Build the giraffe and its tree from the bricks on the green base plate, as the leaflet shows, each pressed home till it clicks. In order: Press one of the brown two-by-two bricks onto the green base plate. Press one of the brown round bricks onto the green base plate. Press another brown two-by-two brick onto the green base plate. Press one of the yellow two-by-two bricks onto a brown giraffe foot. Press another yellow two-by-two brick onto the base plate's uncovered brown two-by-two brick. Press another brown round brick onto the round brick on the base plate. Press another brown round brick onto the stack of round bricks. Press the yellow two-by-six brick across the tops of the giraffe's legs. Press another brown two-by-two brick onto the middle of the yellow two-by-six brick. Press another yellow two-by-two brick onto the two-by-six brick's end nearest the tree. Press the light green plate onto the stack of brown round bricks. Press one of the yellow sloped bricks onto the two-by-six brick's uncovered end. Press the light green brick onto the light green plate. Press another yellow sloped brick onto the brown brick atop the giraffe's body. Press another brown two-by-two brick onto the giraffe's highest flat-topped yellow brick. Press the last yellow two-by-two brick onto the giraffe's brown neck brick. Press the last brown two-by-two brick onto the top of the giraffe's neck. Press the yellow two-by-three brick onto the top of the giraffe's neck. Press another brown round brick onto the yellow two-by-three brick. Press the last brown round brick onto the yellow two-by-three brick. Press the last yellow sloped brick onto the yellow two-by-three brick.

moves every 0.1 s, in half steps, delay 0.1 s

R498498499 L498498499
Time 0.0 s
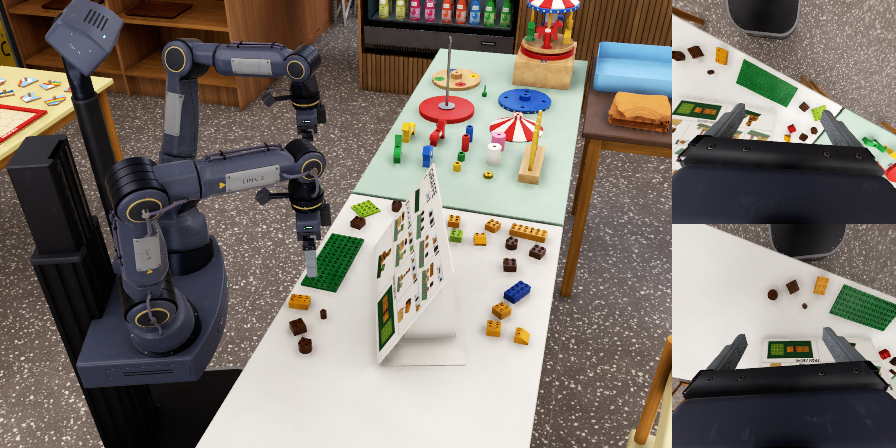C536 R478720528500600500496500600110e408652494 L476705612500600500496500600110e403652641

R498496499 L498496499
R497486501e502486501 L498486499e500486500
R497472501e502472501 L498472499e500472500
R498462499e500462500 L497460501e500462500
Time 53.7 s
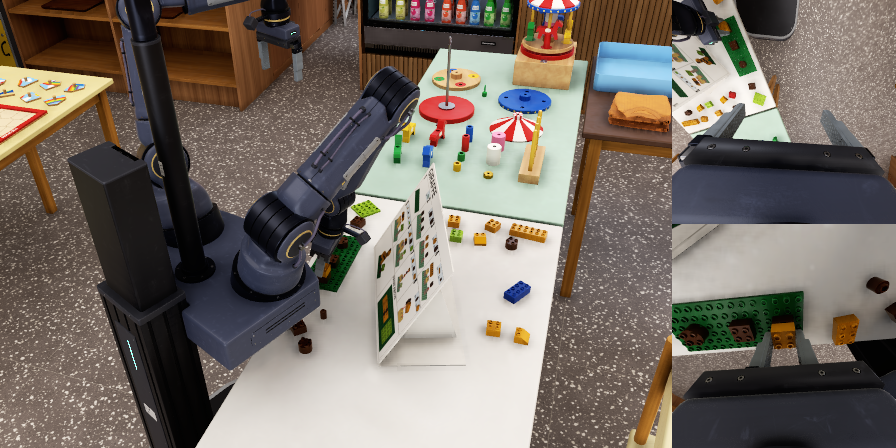C536 R479771579479598508465500406031e521643557 L460668649500600500428500569110e387614620

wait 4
R498502499500500500510
R498500499
hold
hold
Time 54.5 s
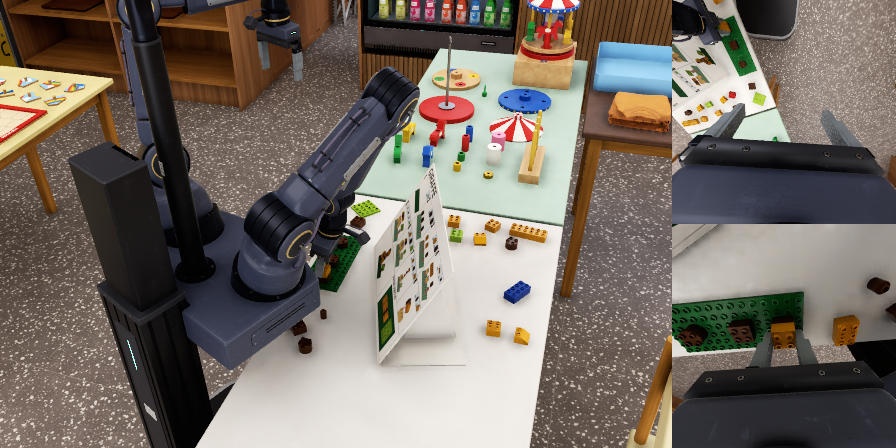C536 R479771579479598508465500406037e521643557 L460668649500600500428500569110e387614620

hold
R499494497
R501474498
R501450498500500500511
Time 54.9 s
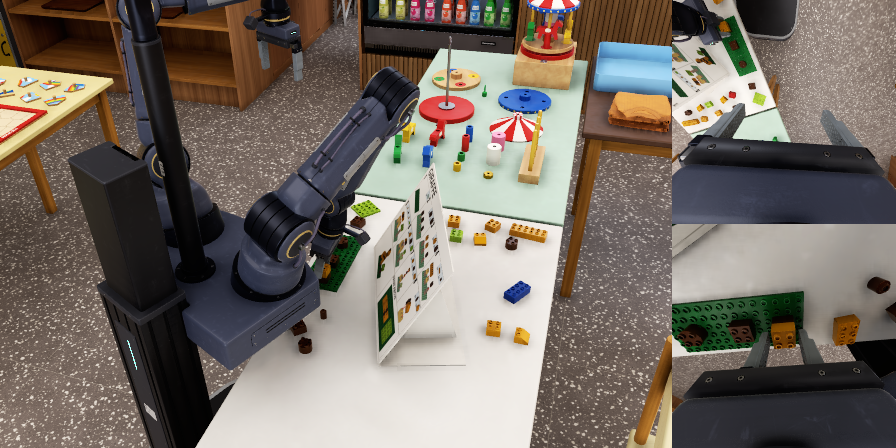C536 R479770579479598508465500406041e521641555 L460668649500600500428500569110e387614620

R503424497
R506404495
R511394493
R516394488
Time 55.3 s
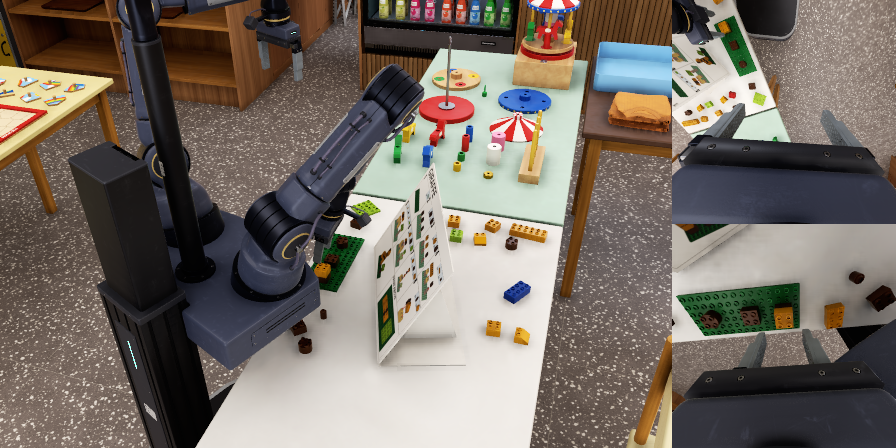C536 R481752579480598508465500406052e520631531 L460668649500600500428500569110e387614620

R526394485
R533400481
R543404478
R551410472
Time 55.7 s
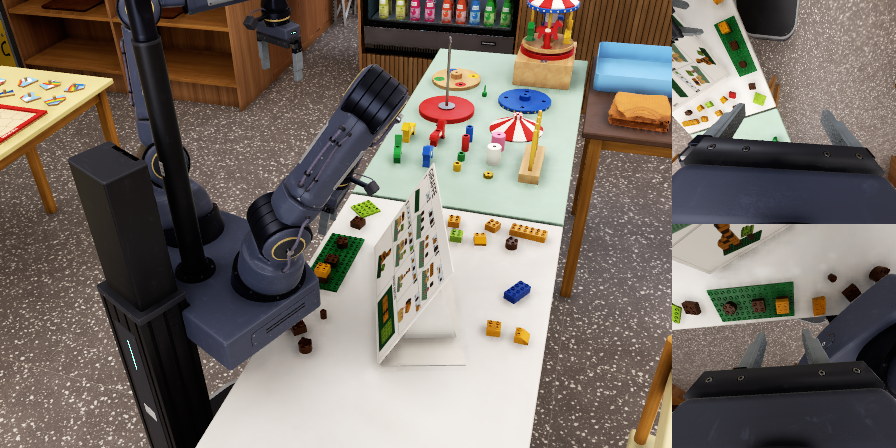C536 R487729575479598508465500406052e504621508 L460668649500600500428500569110e387614620

R563418467
R570428463
R580436460
R585446456
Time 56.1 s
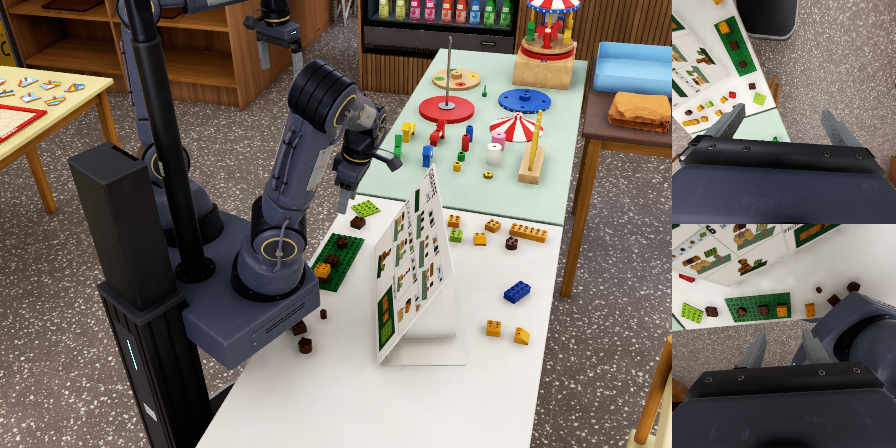C536 R501712568479597508465500406052e484614502 L460668649500600500428500569110e387614620

R590456453498506499500
R591466451499512497500
R591476451499522496500
R586486454497532495500
